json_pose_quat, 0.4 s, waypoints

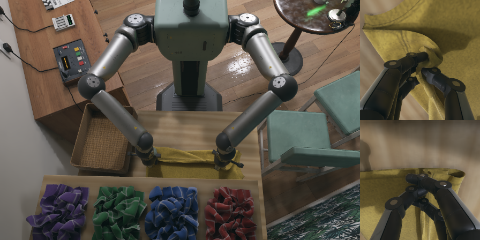R 573 -190 776, -3 0 -100, -100 0 3, 0, tips 0 6 140, 23 -13 140, 0 17 152, -23 -14 140. L 577 153 785, -4 3 -100, 87 -50 -5, 0, tips 0 11 145, 23 4 145, 0 -7 149, -23 3 145. Base. Camera 852 -10 2008, -38 -3 -93, -2 100 -3
{"right": {"position": [0.573, -0.190, 0.776], "rotation": [0.011, 0.707, -0.707, -0.010], "gripper": 0.000, "thumb": [0.000, 0.006, 0.140], "index": [0.023, -0.013, 0.140], "middle": [0.000, 0.017, 0.152], "ring": [-0.023, -0.014, 0.140]}, "left": {"position": [0.577, 0.153, 0.785], "rotation": [0.022, -0.865, -0.501, 0.010], "gripper": 0.000, "thumb": [0.000, 0.011, 0.145], "index": [0.023, 0.004, 0.145], "middle": [0.000, -0.007, 0.149], "ring": [-0.023, 0.003, 0.145]}, "base": [0.000, 0.000, 0.000]}

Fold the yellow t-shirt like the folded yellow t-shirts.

{"right": {"position": [0.575, -0.190, 0.774], "rotation": [0.011, 0.707, -0.707, -0.009], "thumb": [0.000, 0.022, 0.128], "middle": [0.000, -0.016, 0.138]}, "left": {"position": [0.583, 0.152, 0.778], "rotation": [0.020, -0.875, -0.483, 0.007], "thumb": [0.000, 0.001, 0.141], "middle": [0.000, 0.004, 0.145], "ring": [-0.023, 0.004, 0.145]}}
